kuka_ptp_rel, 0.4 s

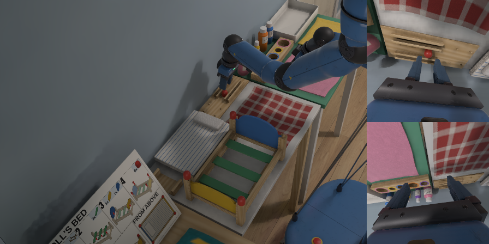R joints -18 -11 118 -4 -78 7, 459 -110 130, 49 9 -87, -18 98 0, 94. L joints -15 34 53 -4 -78 26, 651 78 76, 18 3 -98, -18 98 0, 32. Torso joints 741. Base. Camera -254 1136 1312, 52 -46 -72, -72 -68 -9

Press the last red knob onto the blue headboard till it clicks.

R: PTP_REL {A1 -0.02, A2 -0.05, A3 0.06, A4 -0.01, A5 0.01, A6 0.02}
L: PTP_REL {A1 0.10, A2 2.78, A3 -9.75, A4 -0.43, A5 6.65, A6 0.05}
